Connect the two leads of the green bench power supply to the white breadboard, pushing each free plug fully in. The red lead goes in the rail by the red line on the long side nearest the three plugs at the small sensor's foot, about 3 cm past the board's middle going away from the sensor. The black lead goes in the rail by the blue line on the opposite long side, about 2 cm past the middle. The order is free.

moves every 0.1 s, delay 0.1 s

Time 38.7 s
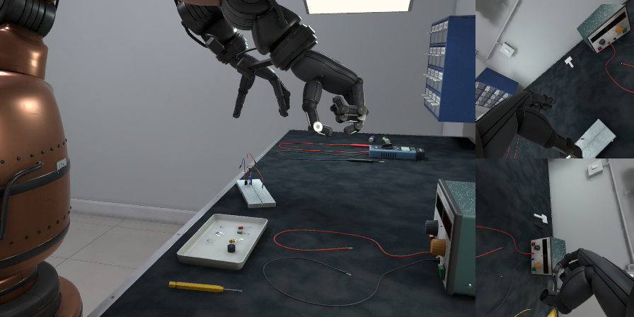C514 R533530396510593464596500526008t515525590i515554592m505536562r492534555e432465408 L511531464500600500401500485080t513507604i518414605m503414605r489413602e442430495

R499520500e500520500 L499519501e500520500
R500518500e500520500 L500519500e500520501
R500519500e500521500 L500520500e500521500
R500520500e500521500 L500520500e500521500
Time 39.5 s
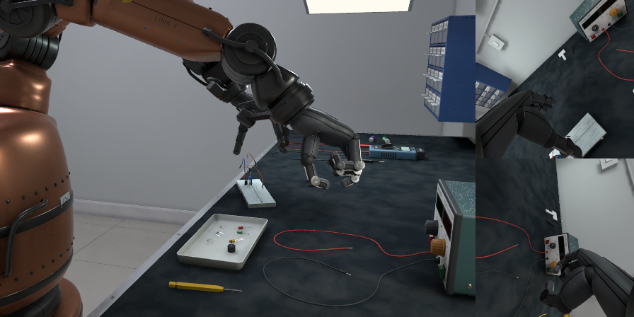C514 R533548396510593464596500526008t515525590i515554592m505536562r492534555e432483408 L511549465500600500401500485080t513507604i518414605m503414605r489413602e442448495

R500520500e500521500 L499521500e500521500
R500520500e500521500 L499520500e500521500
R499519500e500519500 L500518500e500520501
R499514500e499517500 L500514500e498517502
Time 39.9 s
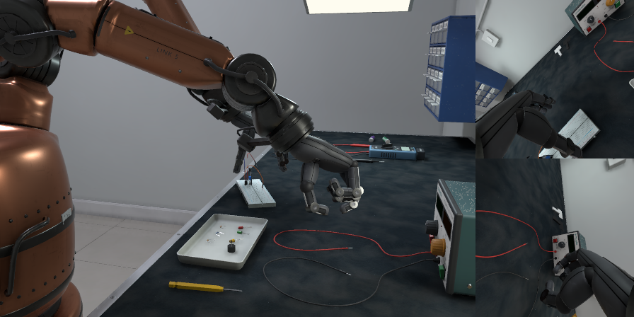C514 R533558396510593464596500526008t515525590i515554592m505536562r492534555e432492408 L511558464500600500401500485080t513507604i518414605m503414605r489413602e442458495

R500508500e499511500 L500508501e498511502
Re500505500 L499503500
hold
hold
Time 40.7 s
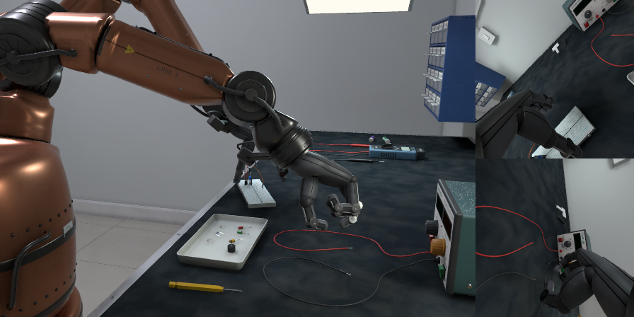C514 R533562396510593464596500526008t515525590i515554592m505536562r492534555e432497408 L511563464500600499401500485080t513507604i518414605m503414605r489413602e441463496

L496517495
L497517497
L499510498
L499503499
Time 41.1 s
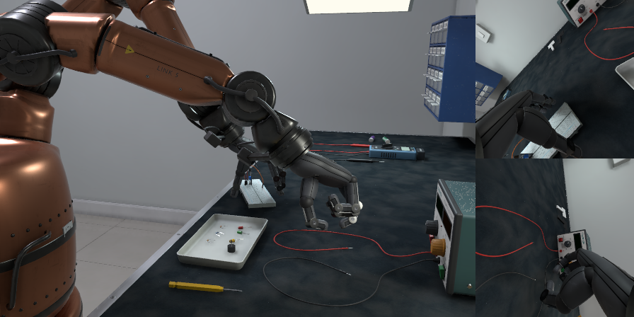C514 R533562396510593464596500526008t515525590i515554592m505536562r492534555e432497408 L509570462500600500401500485080t513507604i518414605m503414605r489413602e443466492

hold
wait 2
L500501500
L500503500
L500505500
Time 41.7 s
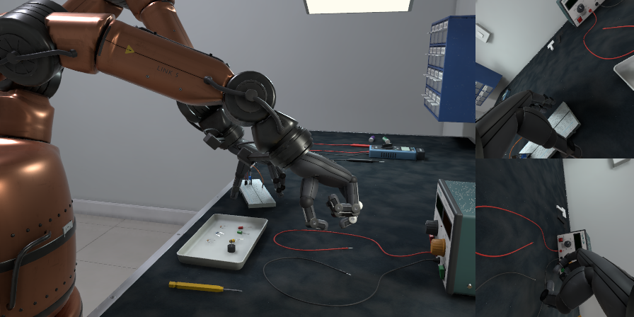C514 R533562396510593464596500526008t515525590i515554592m505536562r492534555e432497408 L509570462500600500401500485080t513507604i518414605m503414605r489413602e443467492

L500505500
L500504500
L500504500
L500504500
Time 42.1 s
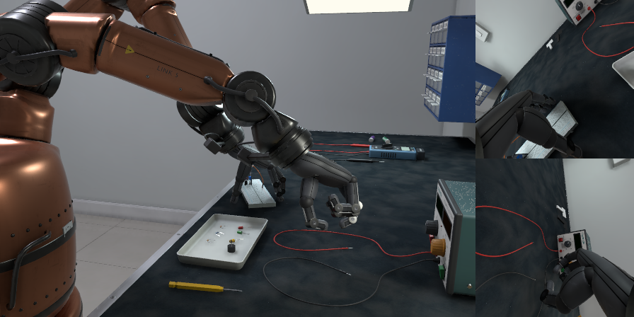C514 R533562396510593464596500526008t515525590i515554592m505536562r492534555e432497408 L509572462500600500401500485080t513507604i518414605m503414605r489413602e444468491

L500504501
L499499500
L499499500
hold
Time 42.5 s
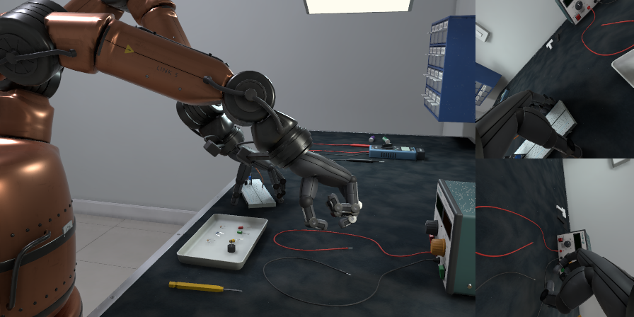C514 R533562396510593464596500526008t515525590i515554592m505536562r492534555e432497408 L509573462500600500401500485080t513507604i518414605m503414605r489413602e444468491

hold
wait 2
Lt500488500i500509500m500511500r500511500
L500499501t500487500i500510500m500512500r500512500
Li500510499m500512500r500512500
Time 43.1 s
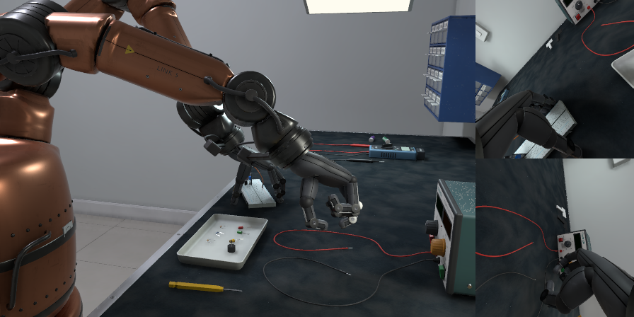C514 R533562396510593464596500526008t515525590i515554592m505536562r492534555e432497408 L509573462500600500401500485077t513505605i518416606m503415605r490415602e444468491

L499499500t500490499i500509499m500511500r500510500
Lt500494500i500504500m500505500r500505500
Lt500498500i500506500m499500500r500501500
Lt500494500i500502500m500499500r500500499
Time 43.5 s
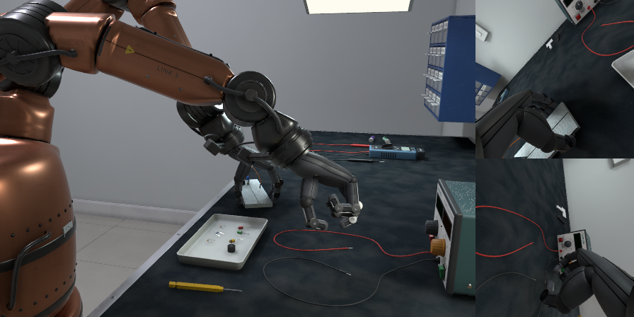C514 R533562396510593464596500526008t515525590i515554592m505536562r492534555e432497408 L509573462500600500401500485052t513493604i518428605m503429605r489429602e444468491

Lt500489500i500504500m500502500r500501500
hold
Li500505500
L501500500
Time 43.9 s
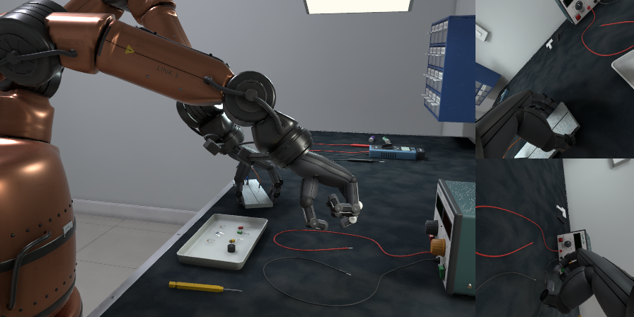C514 R533562396510593464596500526008t515525590i515554592m505536562r492534555e432497408 L509573462500600500401500485051t513492605i518428605m503428606r489428602e444468491

L504500497
L507500494
L509500492
L511500491
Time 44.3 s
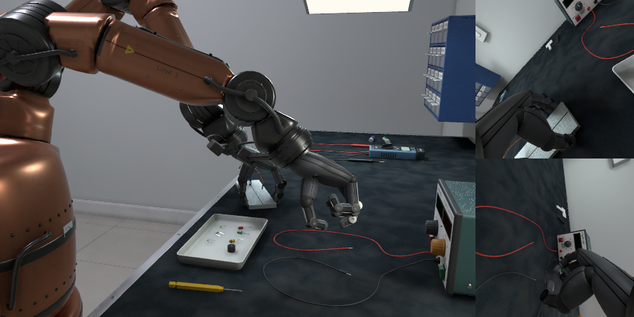C514 R533562396510593464596500526008t515525590i515554592m505536562r492534555e432497408 L511573461500600500401500485051t513492605i518428605m503428606r489428602e444469491

L512500491
L512499491
L510500491
L508500493
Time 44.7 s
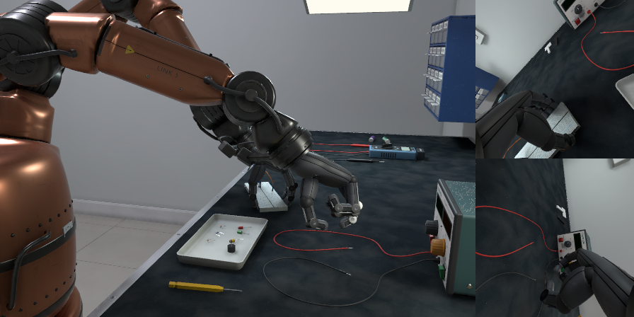C514 R533562396510593464596500526008t515525590i515554592m505536562r492534555e432497408 L517573456500600500401500485051t513492605i518428605m503428606r489428602e447474489

L504499496500500500500
hold
L500500500
hold
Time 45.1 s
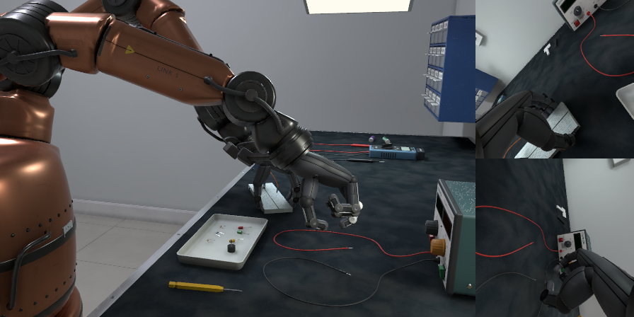C514 R533562396510593464596500526008t515525590i515554592m505536562r492534555e432497408 L518573455500600500401500485051t513492605i518428605m503428606r489428602e447475489

Lt500493500i500504500
Lt500498500i500501500m500501500r500501500
Lt500501500i500499500m500499500r500499500
Lt500503500i500497500m500496500r500496500
Lt500505500i500495500m500494500r500494500
Lt500513500i500489500m500490500r500489500
Lt500510500i500491500
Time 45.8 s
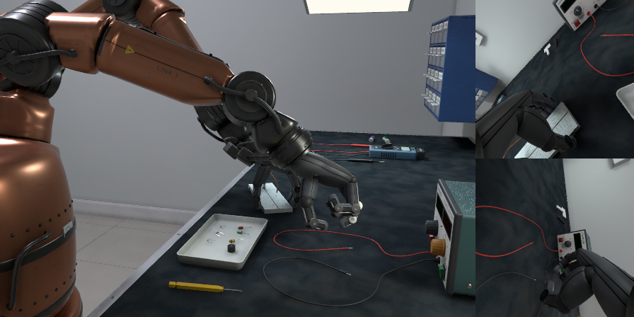C514 R533562396510593464596500526008t515525590i515554592m505536562r492534555e432497408 L518573455500600500401500485059t512496605i518424605m503423606r489424602e447475489

hold
Li500499500
hold
L500499500
L500496500
L500492500
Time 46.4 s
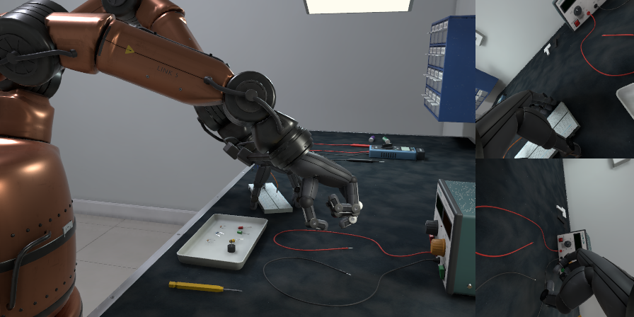C514 R533562396510593464596500526008t515525590i515554592m505536562r492534555e432497408 L518573455500600500401500485075t512504605i518417605m503417606r489416602e447475489

L500486500
L500479500
L499470500
L499465501
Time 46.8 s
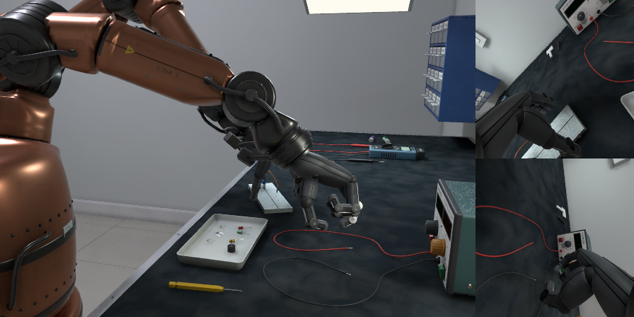C514 R533562396510593464596500526008t515525590i515554592m505536562r492534555e432497408 L518567455500600500401500485075t512504605i518417605m503417606r489416602e446472491

L499468501
L500475500
L500486499
hold
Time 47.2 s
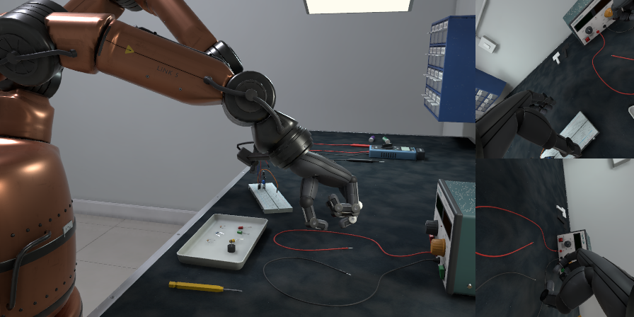C514 R533562396510593464596500526008t515525590i515554592m505536562r492534555e432497408 L518553455500600500401500485075t512504605i518417605m503417606r489416602e443465496

hold
hold
R496503502504499501500t500498500i500502500
R492508504508498502500
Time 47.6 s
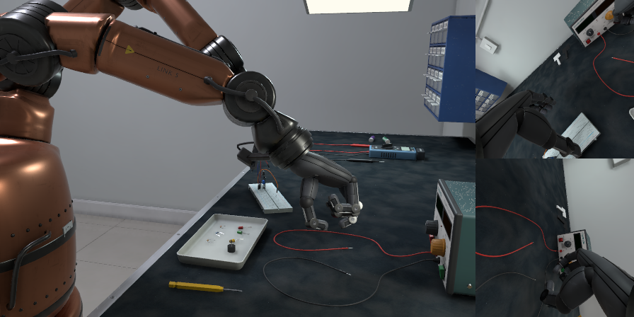C514 R533562396510593465596500527008t515525590i515554592m505536562r492534555e432497408 L518553455500600500401500485075t512504605i518417605m503417606r489416602e443465496

R489512505511497503500
R489513507514496503500
R490514506515495503500
R492514503515495504500
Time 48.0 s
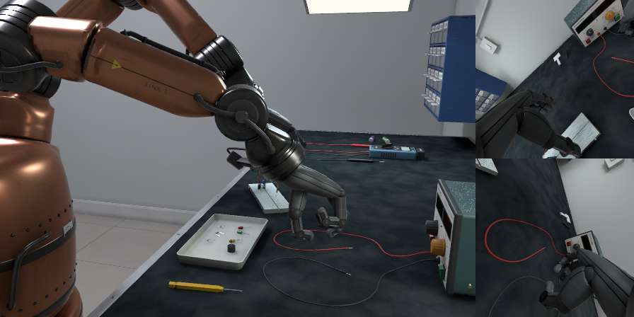C514 R529567400507598483595499531011t514523590i515556592m505536562r492534555e430498401 L518553455500600500401500485075t512504605i518417605m503417606r489416602e443465496

R494511501513496503500
R496509501510498502500
R497508501506499502500
R498507501
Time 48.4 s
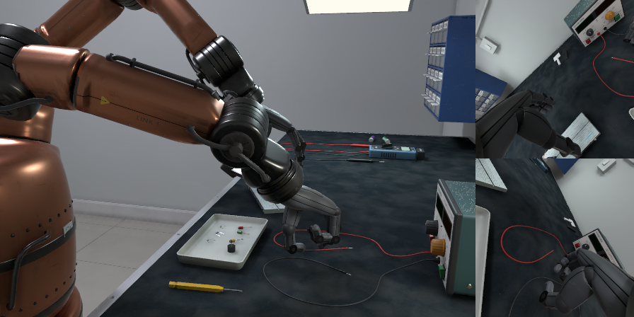C514 R526572401504600500593497536011t514523590i515556592m505536562r492534555e429507396 L518553455500600500401500485075t512504605i518417605m503417606r489416602e443465496

R500504501
R500501500
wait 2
R500500500
R502502500
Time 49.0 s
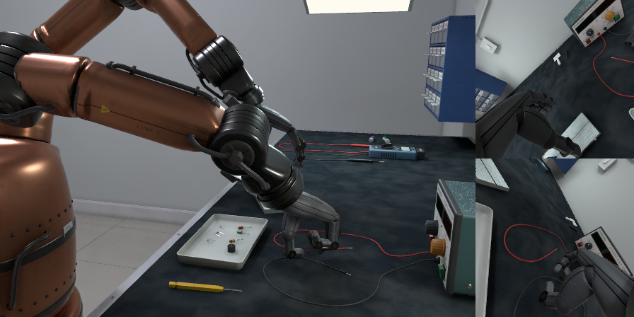C514 R526574401503600501593497536011t514523590i515556592m505536562r492534555e429509397 L518553455500600500401500485075t512504605i518417605m503417606r489416602e443465496

R503503500
R503503499
R503502498
R503503499
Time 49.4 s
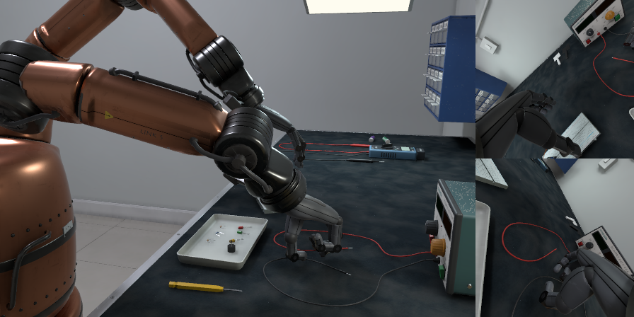C514 R527575401503600501593497536011t514523590i515556592m505536562r492534555e430512399 L518553455500600500401500485075t512504605i518417605m503417606r489416602e443465496

R504503500
R503503500
R501502499e503516515
R500499500e499500500
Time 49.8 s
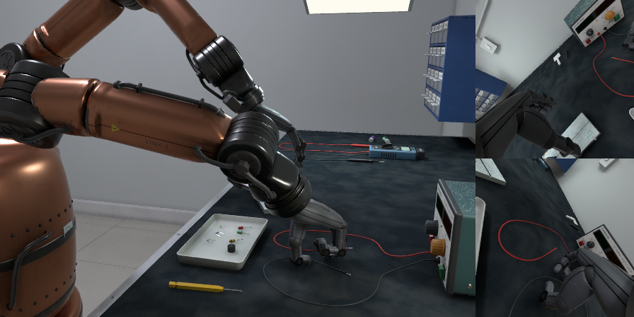C514 R529576401503600501593497536011t515523590i515556591m505536562r492534555e432519404 L518553455500600500401500485075t512504605i518417605m503417606r489416602e443465496

R500500501e501502503
hold
hold
hold
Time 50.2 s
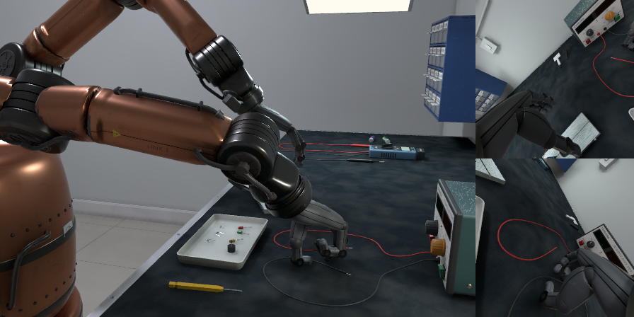C514 R529576401503600501593497536011t514523590i515556591m505536562r492534555e432521407 L518552455500600500401500485075t512504605i518417605m503417606r489416602e443465495

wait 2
R500501499
R499502499t500500501
hold
R499503500i499501501
hold
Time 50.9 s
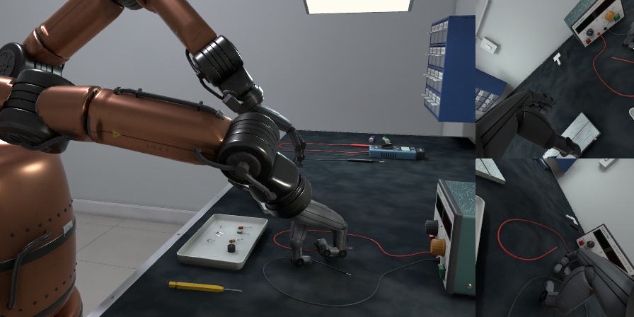C514 R529576400503600501593497536010t515523590i515556591m505536562r492534555e432521407 L518552455500600500401500485075t512504605i518417605m503417606r489416602e443465496

Rt499499501
R500502500
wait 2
Rt500504500i501495500
hold
Rt500504500
Ri500495500
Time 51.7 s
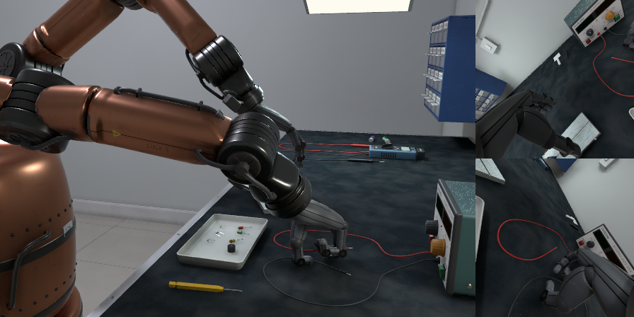C514 R529576400503600501593497536007t514525590i515553591m505536562r492534555e432521407 L518553455500600500401500485075t512504605i518417605m503417606r489416602e443465495

Rt500502500i500495500
hold
Rt500497500i500496500
Ri500496501
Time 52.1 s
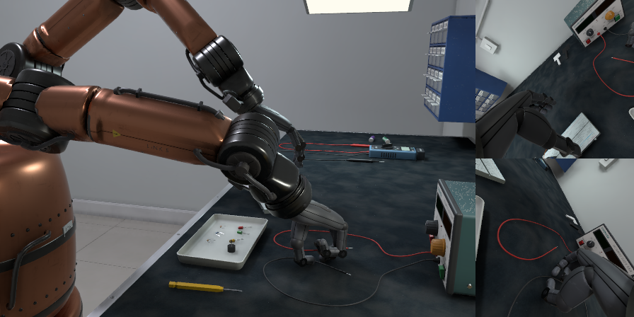C514 R529576400503600501593497536001t515528590i515548591m505536562r492534555e432521407 L518553455500600500401500485075t512504605i518417605m503417606r489416602e443465495

Ri500496501
Rt500499501i500500501
Rt500504499i500498499m500500499r500500499
Rt501508498i501496497m500500497r500500497
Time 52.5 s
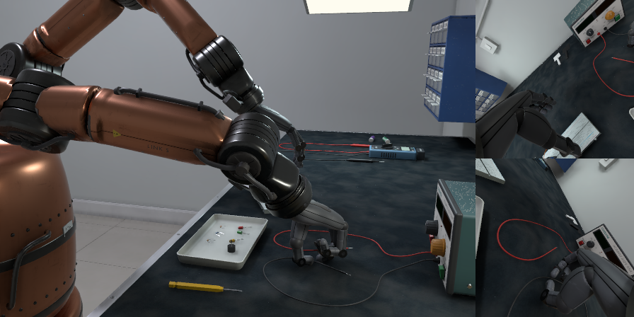C514 R529576400503600501593497536002t514525590i516544591m505536562r492534555e432521407 L518553455500600500401500485075t512504605i518417605m503417606r489416602e443465496

Rt501509497i501493496
Rt501507498m500500497
Ri501496499m500500497r500500498
R500501500t500503500i500499501r500500498
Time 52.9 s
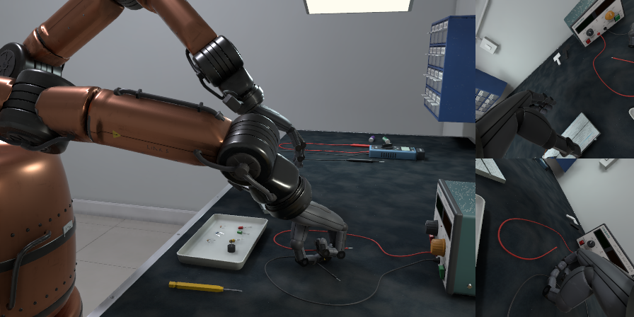C514 R529577400503600501593497536000t515531589i517541589m505536559r492534553e432521407 L518553455500600500401500485075t512504605i518417605m503417606r489416602e443465495

Rm500500498r500500498
Rr500501498
Rt500504499i500497500r500501499
hold
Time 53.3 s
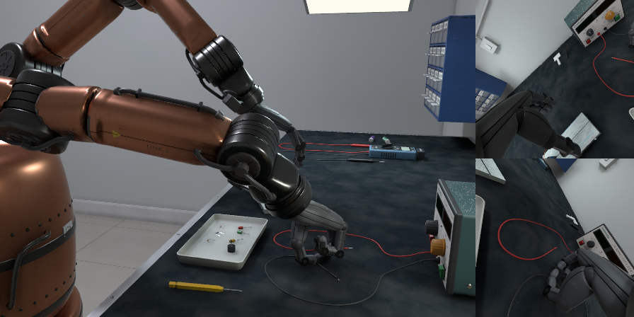C514 R529576400503600501593497536000t515531590i517541590m506536556r492535550e432521407 L518552455500600500401500485075t512504605i518417605m503417606r489416602e443465496

Rm500500501r500500501
R500499500
R500497500e499495496
R500495500t501505498i501497498e497491491
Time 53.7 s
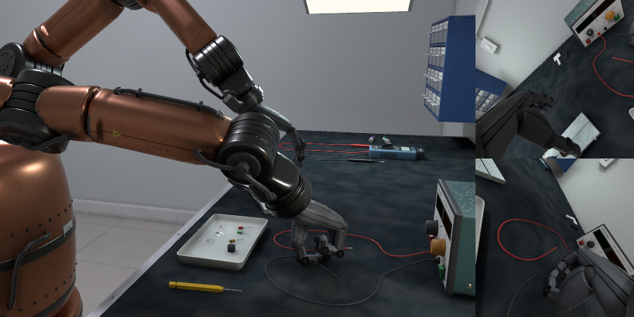C514 R529576400503600501593497536000t514531590i516540591m506536557r492535551e432520406 L518553455500600500401500485075t512504605i518417605m503417606r489416602e443465496

R499492499i501498498e498489489
R500490500t501505498m500501500e497489493
R500490500t501506498i500497498m500501499r500500499
Rt501506497i500496497m500501498
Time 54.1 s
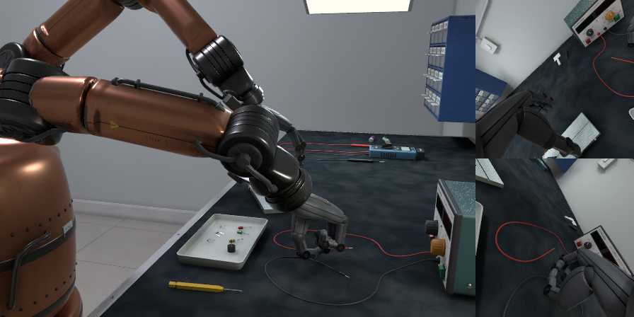C514 R529573400503600501593497536000t515532590i518540590m506537557r492535551e431517403 L518552455500600500401500485075t512504605i518417605m503417606r489416602e443465495

Rt501506497i500495497m500500498r500501498
Rt501506497m500500498
hold
Rt501501499i500501499m500500502r500499502
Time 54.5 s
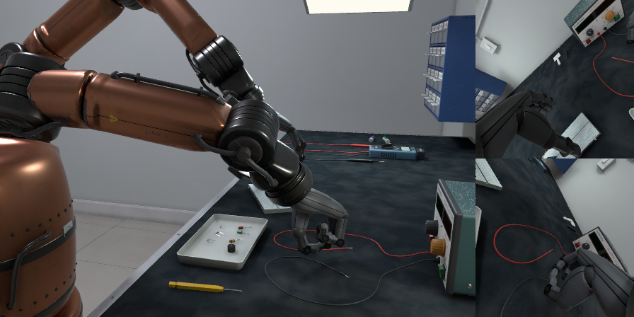C514 R529572400503600501593497536000t514533590i516541591m506537555r492536549e431515402 L518553455500600500401500485075t512504605i518417605m503417606r489416602e443465495

R500499500t501494501i499510501m500498504r500498505
Rt500491502i498514501m500500505r500498506
Rm500500503
Rt500495500m500501504
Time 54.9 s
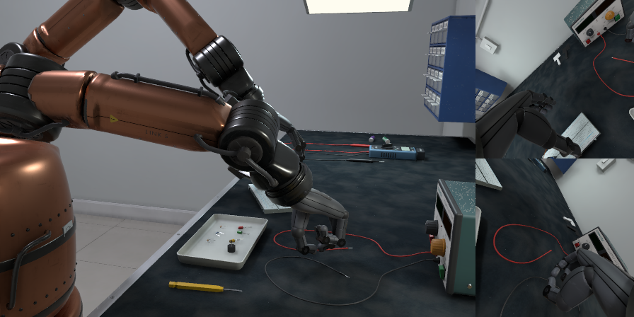C514 R529572400503600501593497536001t515529591i515549591m506536558r492534553e431516403 L518553455500600500401500485075t512504605i518417605m503417606r489416602e443465495

Rr500500501
Rt500500499i500499500
R500500500i500499500
R500502501500502500500
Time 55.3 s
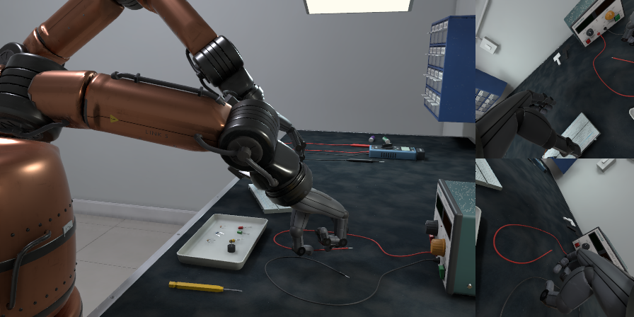C514 R529572400503600501593497536009t514524591i514555592m506537562r492533555e431516403 L518553455500600500401500485075t512504605i518417605m503417606r489416602e443465495

R500504501500503500500
R500506500500504500500
R500507501500504499500
R501505501500504499500
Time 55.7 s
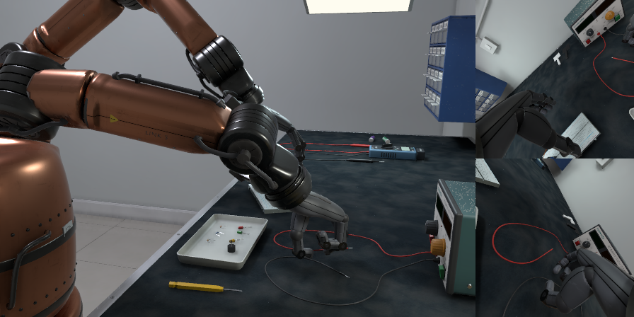C514 R529574401503600501595497532008t514525591i515554592m506537562r492534555e431515402 L518553455500600500401500485075t512504605i518417605m503417606r489416602e443465495

R501503501500503500500
hold
hold
hold
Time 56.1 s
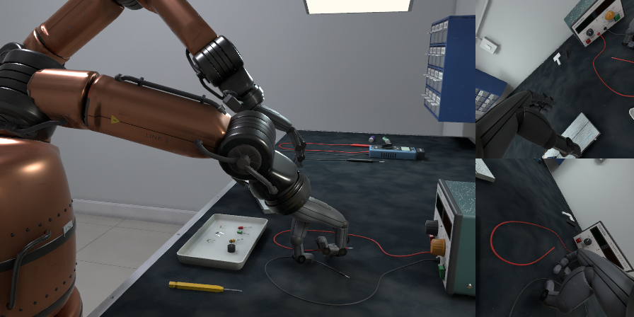C514 R530576401503600501596497528008t514525591i515554592m506537562r492534555e431514401 L518553455500600500401500485075t512504605i518417605m503417606r489416602e443465495

R499500500
hold
hold
R500501500
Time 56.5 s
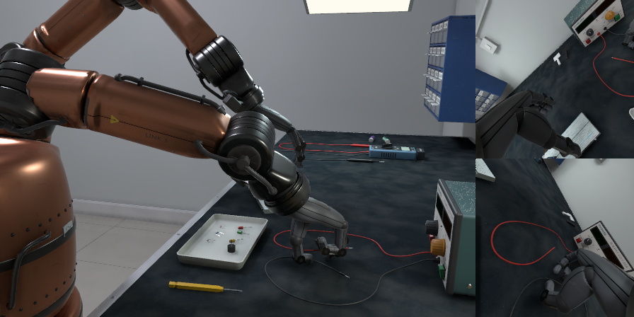C514 R529576401503600501596497528008t514525591i515554592m506537562r492534555e431514401 L518553455500600500401500485075t512504605i518417605m503417606r489416602e443465495

R500502500
R500502500
hold
R500502500
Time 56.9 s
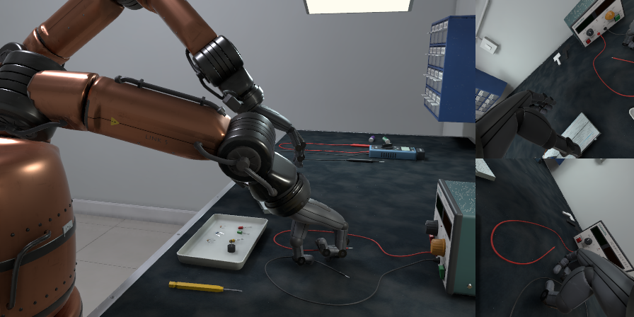C514 R529576401503600501596497528008t514525590i515554592m506537562r492534555e431515401 L518552455500600500401500485075t512504605i518417605m503417606r489416602e443465495

hold
R499502501
Ri500501500
hold
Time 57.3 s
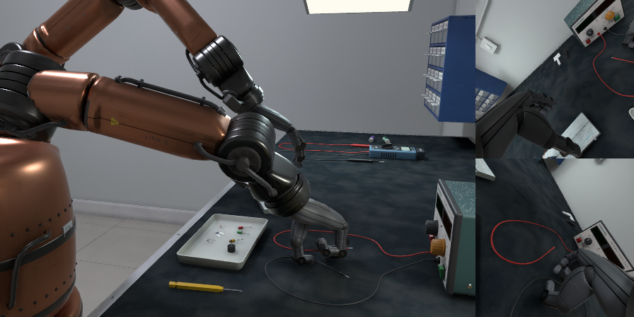C514 R529576401504600501596496528008t514525590i515554591m506537562r492534555e431515401 L518553455500600500401500485075t512504605i518417605m503417606r489416602e443465495

hold
Rt501504500i501496500
R500503500
Ri500496500
R499502501i500496501
R499502501t500501501i500496501
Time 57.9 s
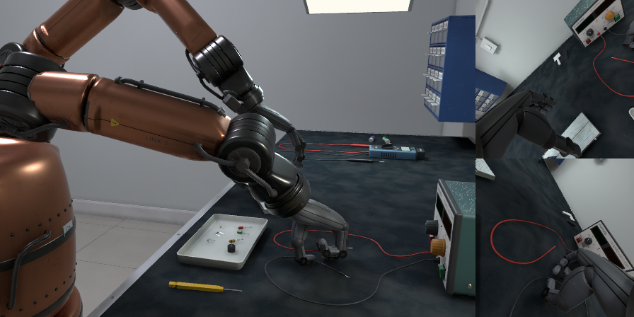C514 R530576401504600501596496528003t515528590i515550591m506537562r492534555e431515401 L518553455500600500401500485075t512504605i518417605m503417606r489416602e443465495

Rt500499501i501496501
Rt500496500i501496500
Rt500496500i501496500
R499503500t500501500i499500500
